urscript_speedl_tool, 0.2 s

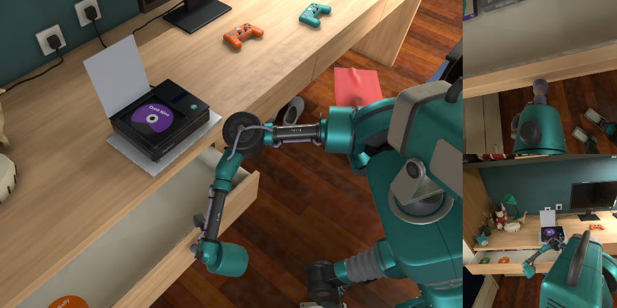R -86 950 427, -52 71 48, 67 0 74, 40. Camera 1026, 1 79 61, 100 -2 0

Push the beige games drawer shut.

speedl(in_tool([0.147, 0.002, 0.151, 0.01, 0.40, 0.01]), a=5)
rq_move(0)
